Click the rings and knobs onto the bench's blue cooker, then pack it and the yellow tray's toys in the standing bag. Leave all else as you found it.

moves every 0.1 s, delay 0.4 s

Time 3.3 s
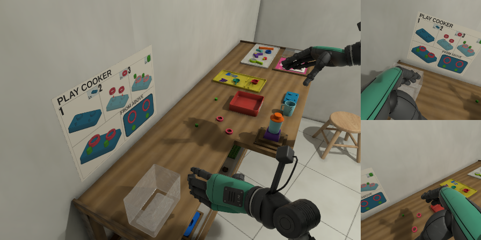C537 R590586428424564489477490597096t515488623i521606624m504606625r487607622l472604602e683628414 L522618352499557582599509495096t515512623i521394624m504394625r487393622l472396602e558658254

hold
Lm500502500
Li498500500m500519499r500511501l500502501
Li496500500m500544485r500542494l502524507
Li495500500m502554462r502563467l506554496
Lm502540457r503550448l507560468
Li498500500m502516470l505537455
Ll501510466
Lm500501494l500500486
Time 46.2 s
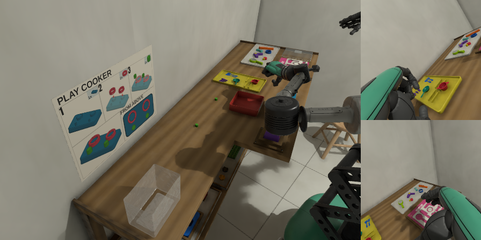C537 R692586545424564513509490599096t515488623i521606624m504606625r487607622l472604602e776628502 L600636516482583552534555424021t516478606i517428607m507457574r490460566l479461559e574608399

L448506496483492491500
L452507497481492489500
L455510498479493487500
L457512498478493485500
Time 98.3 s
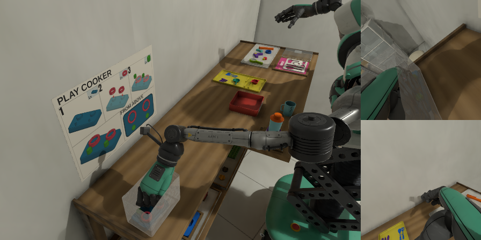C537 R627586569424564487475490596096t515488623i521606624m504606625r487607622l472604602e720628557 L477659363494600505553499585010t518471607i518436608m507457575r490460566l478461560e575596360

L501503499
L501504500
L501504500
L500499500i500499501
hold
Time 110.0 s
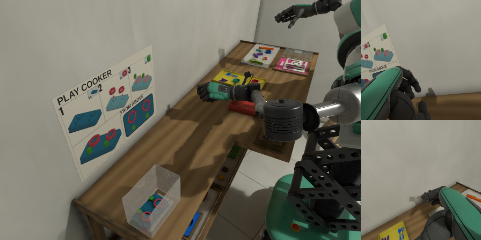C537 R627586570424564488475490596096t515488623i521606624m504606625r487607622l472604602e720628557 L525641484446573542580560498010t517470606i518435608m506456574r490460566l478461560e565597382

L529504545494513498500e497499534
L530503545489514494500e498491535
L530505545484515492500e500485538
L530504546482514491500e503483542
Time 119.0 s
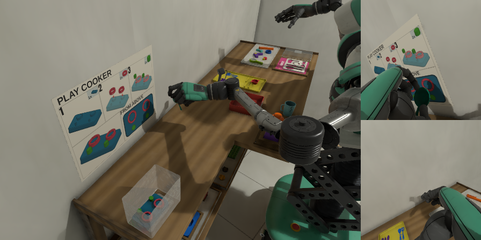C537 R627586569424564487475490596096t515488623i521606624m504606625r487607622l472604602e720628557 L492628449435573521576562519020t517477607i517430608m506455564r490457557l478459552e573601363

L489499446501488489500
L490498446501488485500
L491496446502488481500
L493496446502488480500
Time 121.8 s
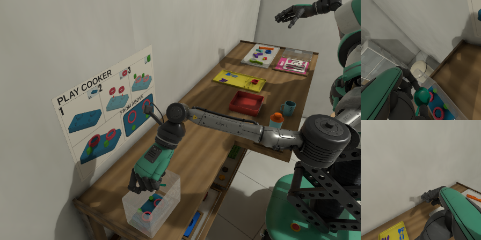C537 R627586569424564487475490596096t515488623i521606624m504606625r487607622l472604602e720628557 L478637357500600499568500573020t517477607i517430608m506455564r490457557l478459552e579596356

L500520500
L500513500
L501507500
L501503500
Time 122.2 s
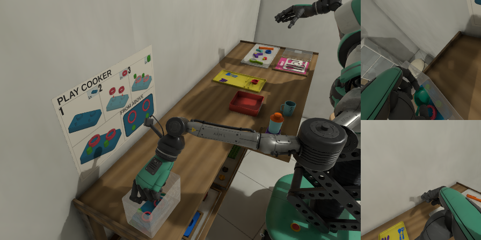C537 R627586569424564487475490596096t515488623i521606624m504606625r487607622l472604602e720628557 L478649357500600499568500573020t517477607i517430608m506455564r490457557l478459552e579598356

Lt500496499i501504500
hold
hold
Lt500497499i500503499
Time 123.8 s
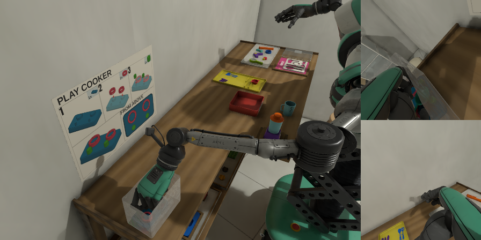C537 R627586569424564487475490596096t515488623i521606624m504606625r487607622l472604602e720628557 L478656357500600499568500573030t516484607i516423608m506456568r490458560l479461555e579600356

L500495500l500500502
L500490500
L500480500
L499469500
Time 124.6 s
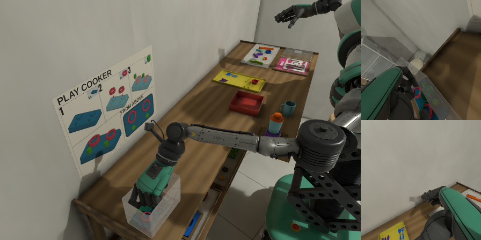C537 R627586569424564487475490596096t515488623i521606624m504606625r487607622l472604602e720628557 L478647357500600499568500573030t516484607i516422607m506457574r490460566l478462559e579598356

L508480536497511512500
L511495548496515516500
L514504554496517518500
L514506556496517518500
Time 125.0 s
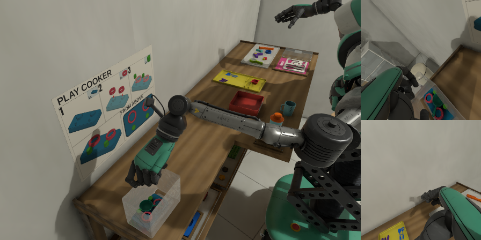C537 R627586569424564487475490596096t515488623i521606624m504606625r487607622l472604602e720628557 L478630360497600499570503571030t516484607i516422607m506457574r490460566l479461559e579594355

L514507556496517518500
L514507556497517518500
L515507555497518518500
L516506554496518518500
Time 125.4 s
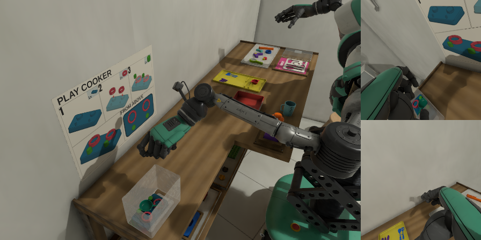C537 R627586569424564487475490596096t515488623i521606624m504606625r487607622l472604602e720628557 L483628383469595496581529551030t516484607i516422607m506457574r490460566l479461559e588595347

L517506554496518518500
L517506553497518516500
L517505552497517510500
L518505552496516505500e487503511
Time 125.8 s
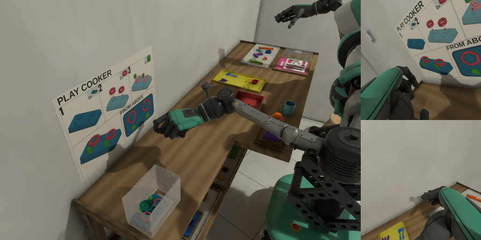C537 R627586569424564487475490596096t515488623i521606624m504606625r487607622l472604602e720628557 L489630407444583502580554527030t516484607i516422607m506457574r490460566l479461559e589597346

L519504552496516502500
L520503551496516501500
L522505549496516501500
L524504548496517501500
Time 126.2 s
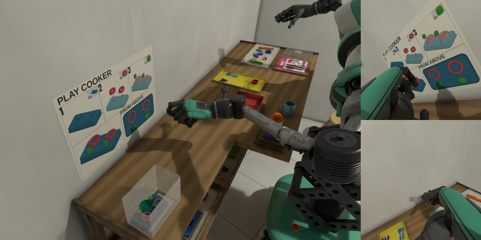C537 R627586569424564487475490596096t515488623i521606624m504606625r487607622l472604602e720628557 L495632428433573512574567507030t516484607i516422607m506457574r490460566l479461559e586599348

L525503548496517501500
L527503548496517502500e487502517
L529503547496517502500
L529502546496517502500
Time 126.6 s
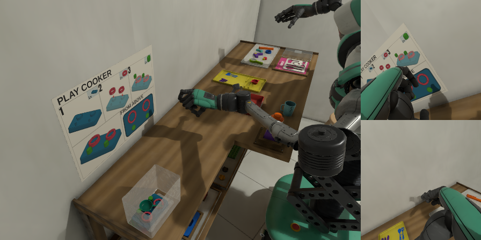C537 R627586569424564487475490596096t515488623i521606624m504606625r487607622l472604602e720628558 L505634450435573523572568485030t516484607i516422607m506457574r490460566l479461559e580601354

L530503545496517502500
L531502544497517503500
L533501543497517503500e489503521
L534501543497517503500e488500523
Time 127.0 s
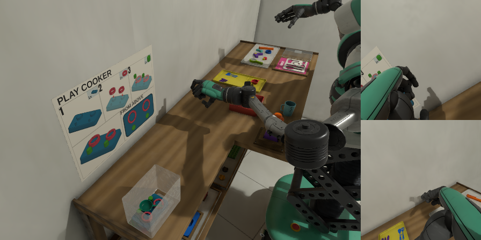C537 R627586570424564487475490596096t515488623i521606624m504606625r487607622l472604602e720628557 L517635471441573534563568463030t516484607i516422607m506457574r490460566l479461559e575602361

L536501542497516502500e488500525
L537503540497516502500e489501526
L538502539495516501500e490498527
L539503539493517499500e490493531
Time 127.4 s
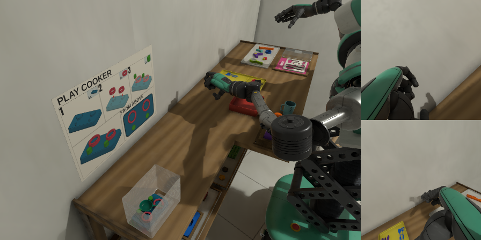C537 R627586569424564488475490596096t515488623i521606624m504606625r487607622l472604602e720628557 L533636493448573545546568443030t516484607i516422607m506457574r490460566l479461559e569604373

L540502539489517497500e489481536
L540504538484518494500e490469542
L540503537481518493500e494460548
L542503537481518493500e500455553
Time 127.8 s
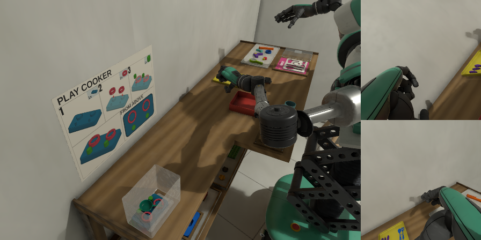C537 R627586570424564488475490596096t515488623i521606624m504606625r487607622l472604602e720628557 L548637508457575550532565431030t516484607i516422607m506457574r490460566l479461559e565604382

L543504536482517493500e507455556
L543505535482516493500e515457559
L543505535482516493500e518474557
L542505535482516493500e518496554
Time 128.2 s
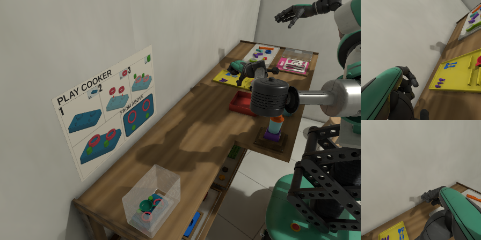C537 R627586569424564488475490596096t515488623i521606624m504606625r487607622l472604602e720628557 L568640526477590537513540409030t516484607i516422607m506457574r490460566l479461559e562588406

L538506532482517493500
L533510526484516493500
L525517518491510495500
L518525511497504498500
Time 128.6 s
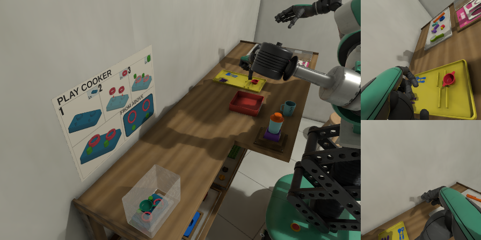C537 R627586570424564488476490596096t515488623i521606624m504606625r487607622l472604602e720628557 L587642541492599515493514401030t516484607i516422607m506457574r490460566l479461559e569577431

L509524505e505510509
L503518502e502507503
L500509500e500504500
Le500501500
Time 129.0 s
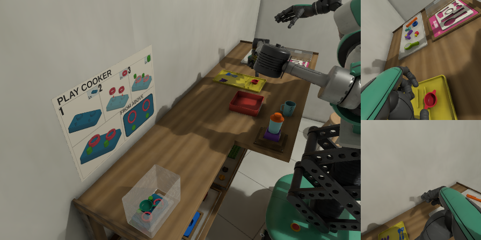C537 R627586570424564487475490596096t515488623i521606624m504606625r487607622l472604602e720628557 L599650549500600499478499402030t516484607i516422607m506457574r490460566l479461559e576586445

hold
hold
L496503499
L492507499500499500500t500497500i500503500m500500499r500500499l500500499
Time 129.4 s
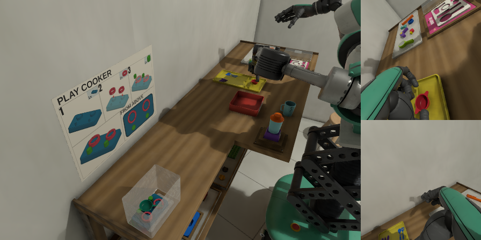C537 R627586570424564487475490596096t515488623i521606624m504606625r487607622l472604602e720628557 L599655550500600500478500402030t516484607i516422607m506457574r490460566l479461559e576588446

L493510500t500499499i500501500m500500501r501500500l500501500
L497511500t500497500i500502500m500500499r500500499l500501500
L500510500t501500500i500499500m500500501r500500501l500500501
L500507500
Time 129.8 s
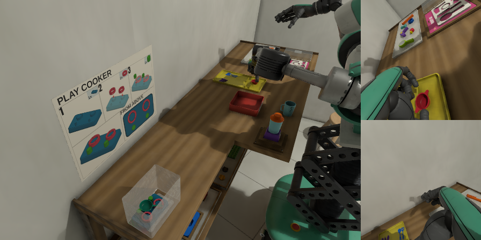C537 R627586570424564487475490596096t515488623i521606624m504606625r487607622l472604602e720628557 L598656550500600500478500402030t516484607i516422607m506457574r490460566l479461559e576589446

L500504500t500501500
hold
hold
Li500501500
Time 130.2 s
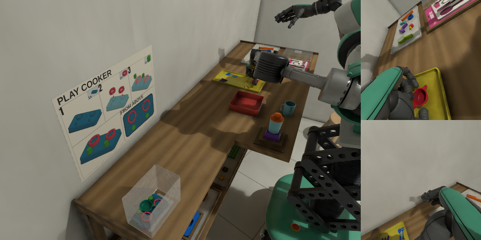C537 R627586570424564487475490596096t515488623i521606624m504606625r487607622l472604602e720628557 L597661550500600500479500402028t516482607i516423607m506457574r490460566l479461560e576592446

Lt500497499i500503500
Lt501494499i501505500
Lt501495500i501505500
Li501505500
Li500505500
Lt500499500i500505500
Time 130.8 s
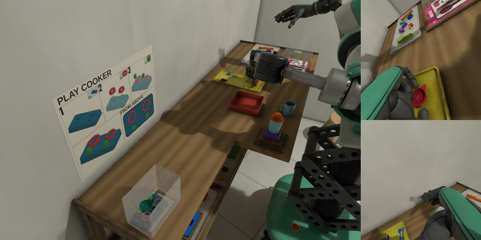C537 R627586570424564487475490596096t515488623i521606624m504606625r487607622l472604602e720628557 L597661550500600500479500402027t516482607i516424607m506457575r490460567l478461560e576592446

Lt500503500i499500500r500500499
Lt499500499i500501499m500500498r500500498l500500498
Lt500498499m500500497r500500497l501500497
Lt500496499i500504499m500500497r500500497
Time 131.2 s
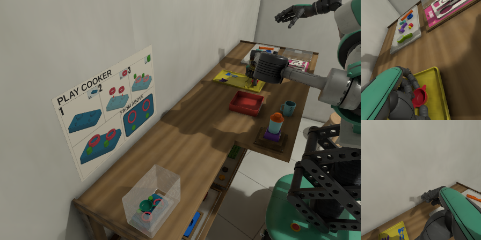C537 R627586570424564487475490596096t515488623i521606624m504606625r487607622l472604602e720628557 L597661550500600500479500402020t517478607i517430607m506457575r490460567l478461560e576592446

Lm500500497r500500497l501499497
Li500504499m500500497r500500497
Lt500497500i500505499m500500497r500500497l500500498
L500499500i501505499m500500497r500500497l500500498
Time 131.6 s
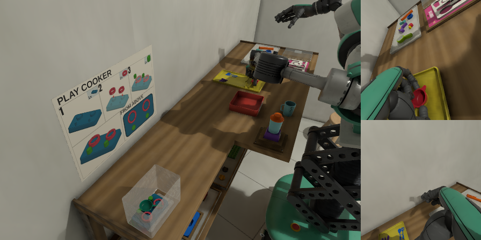C537 R627586570424564487475490596096t515488623i521606624m504606625r487607622l472604602e720628557 L597661550500600500479500402019t516478606i517431607m506457572r490460564l479461558e576592446

L500495500m500500497
L500490500t500497499m500500497r500499498l500499498
L498481499e499488497
L495473497501499500500e497484494
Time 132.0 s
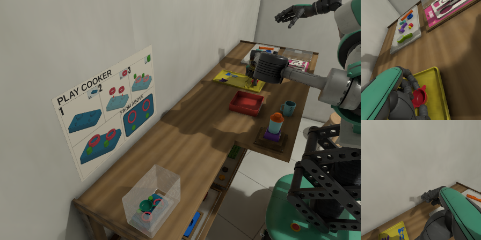C537 R627586570424564487475490596096t515488623i521606624m504606625r487607622l472604602e720628557 L597661550500600500479500402018t517477607i517432608m506456568r490460560l479460554e576592446

L487469492503497501500m500499499r499499499l500499499e492480484
L477470487507493503500
L466476481511488505500
L459482476513485507500
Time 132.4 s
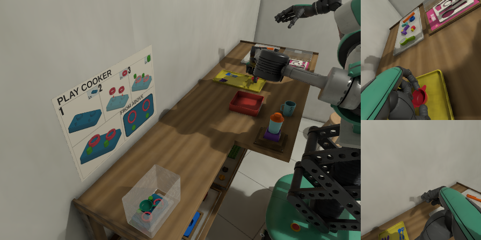C537 R627586570424564487475490596096t515488623i521606624m504606625r487607622l472604602e720628557 L596654549500600501480500402017t517476607i517432608m506456565r490459558l478459553e575588445

L456486473514485507500
L456486473515485506500
L456486474515485506500
L455487474515485507500
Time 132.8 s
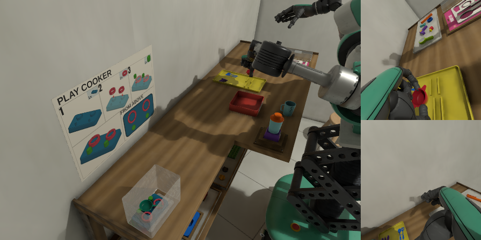C537 R627586570424564487475490596096t515488623i521606624m504606625r487607622l472604602e720628557 L584644544493599512492512401018t517476607i517432608m506455564r490458558l478459552e571580436

L454487473515484508500
L454488472516483508500
L455489471517483508500e498534462
L455490470516483508500e502532466
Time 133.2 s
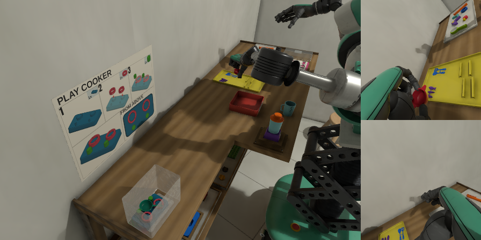C537 R627586570424564487475490596096t515488623i521606624m504606625r487607622l472604602e720628557 L565637533480593531511534407018t517476607i517432608m506455564r490458558l478459552e565577417

L456491469513483506500e504524471
L457493468510483503500e504515476
L458494467507483500500e504508479
L458494465505483499500e505504481
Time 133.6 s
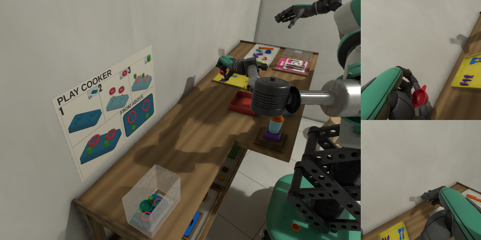C537 R627586569424564487475490596096t515488623i521606624m504606625r487607622l472604602e720628557 L545632521461580545527557422018t517476607i517432608m506455564r490458558l478459552e562592399

L460495463504483498500e505501482
L463497461503483498500e505501483
L465499460503483498500e505501484
L466498459504483498500e506500485
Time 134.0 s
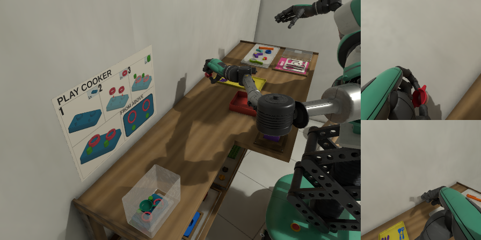C537 R627586570424564487475490596096t515488623i521606624m504606625r487607622l472604602e720628557 L524628505446573543544568441018t517476607i517432608m506455564r490458558l478459552e564599385

L468500457504483497500e506501485
L470499456504482497500e506500486
L472500455504482498500e506501486
L474499453504482499500e507501486
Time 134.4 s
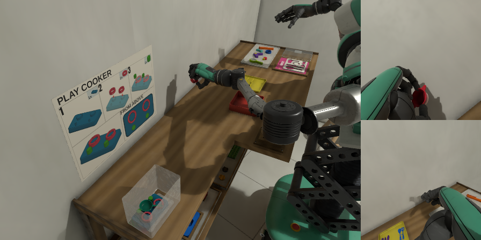C537 R627586569424564487475490596096t515488623i521606624m504606625r487607622l472604602e720628557 L509627490440572534558569456018t517476607i517432608m506455564r490458558l478459552e566599379

L476502452504483499500e508501484
L478500451505483500500e508499485
L481501450505483500500
L483500450505483499500
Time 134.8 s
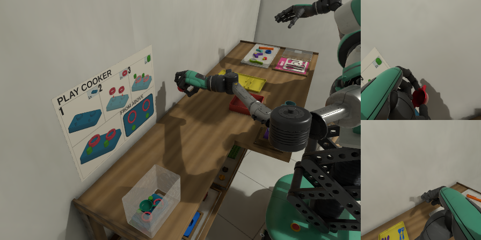C537 R627586569424564487475490596096t515488623i521606624m504606625r487607622l472604602e720628557 L496627470436573523569568477018t517476607i517432608m506455564r490458558l478459552e568599373

L485500449504483499500
L487500448504483499500
L489499448504483496500
L491499449504483492500e508493489
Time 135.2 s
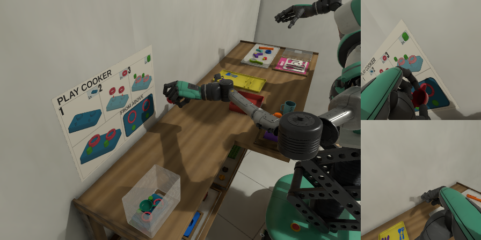C537 R627586569424564487475490596096t515488623i521606624m504606625r487607622l472604602e720628557 L486627446432572511573568504018t517476607i517432608m506455564r490458558l478459552e573600364

L492498449504482487500
L493497448504481483500
L495498448504481482500
L495497447504481482500
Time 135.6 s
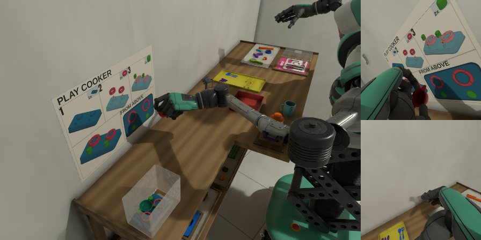C537 R627586569424564487475490596096t515488623i521606624m504606625r487607622l472604602e720628557 L481628426434575500573564524018t517476607i517432608m506455564r490458558l478459552e576600360

L496497446504482482500
L497497446504482482500
L498497445504482482500
L497498445504482482500e491492511
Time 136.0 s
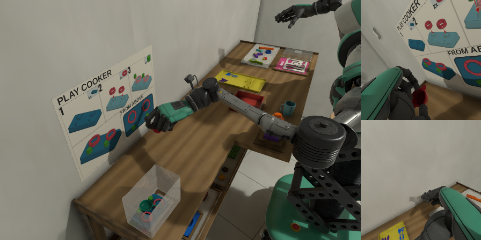C537 R627586569424564487475490596096t515488623i521606624m504606625r487607622l472604602e720628557 L479627400459591489576540551018t517476607i517432608m506455564r490458558l478459552e578596357

L497499447503482482500
L497499453503482483500
L498501463503486487500
L499503473501491492500
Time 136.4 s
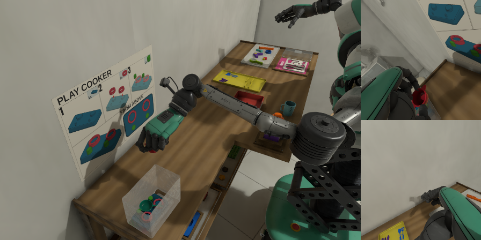C537 R627586569424564487475490596096t515488623i521606624m504606625r487607622l472604602e720628557 L479627376489599489567516573018t517476607i517432608m506455564r490458558l478459552e576594359

L500507483500496496500
L500510490
L500507495
L500502498499500501500
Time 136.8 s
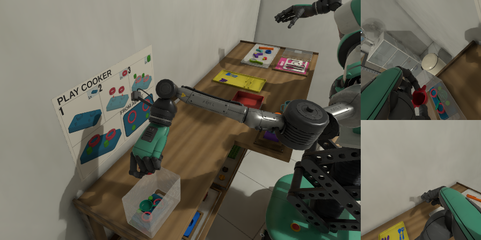C537 R627586570424564488475490596096t515488623i521606624m504606625r487607622l472604602e720628557 L478628359511599494552500585018t517476607i517432608m506455564r490458558l478459552e570592368

hold
hold
L500503501
L500506501500501499500
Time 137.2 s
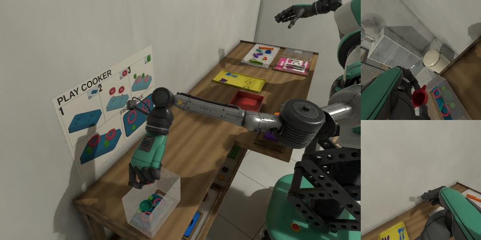C537 R627586569424564487475490596096t515488623i521606624m504606625r487607622l472604602e720628557 L478630357512599493552500586018t517476607i517432608m506455564r490458558l478459552e570593368

L501506500
L502505499
L503508498
L502512499
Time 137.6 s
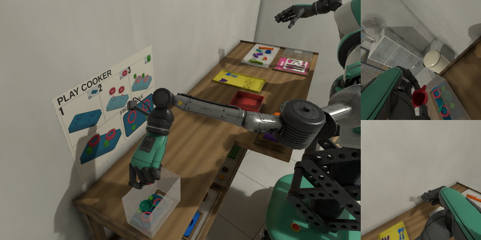C537 R627586569424564487475490596096t515488623i521606624m504606625r487607622l472604602e720628557 L478631357511599493552500586018t517476607i517432608m506455564r490458558l478459552e570593368

L500515500
L498516501
L497519502
L498520501
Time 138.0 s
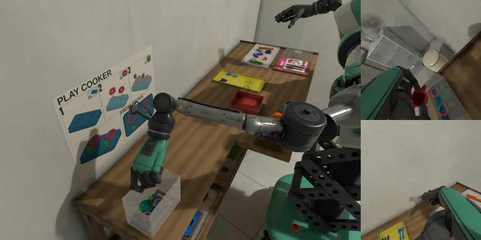C537 R627586569424564487475490596096t515488623i521606624m504606625r487607622l472604602e720628557 L479635356512599493552500585018t517476607i517432608m506455564r490458558l478459552e571594367

L500523500
L501524499
L502522499
L502518500e500502499
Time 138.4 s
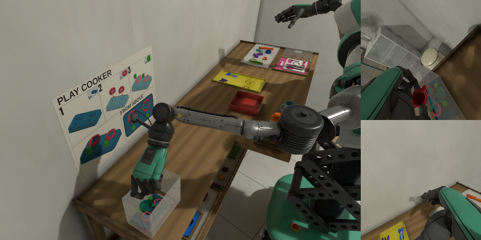C537 R627586570424564487475490596096t515488623i521606624m504606625r487607622l472604602e720628557 L478644357512599493552500585018t517476607i517432608m506455564r490458558l478459552e570597368

L501511500
L501505499
L501502499
hold
